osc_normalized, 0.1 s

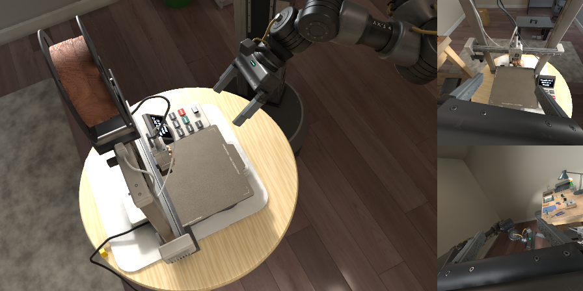R 382 -80 621, 33 94 -7, 91 -34 -24, 110. L 536 97 286, 62 -49 -61, -73 -66 -20, 110. Camera 990 288 1008, -42 -22 -88, -33 94 -7

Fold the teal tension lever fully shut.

done
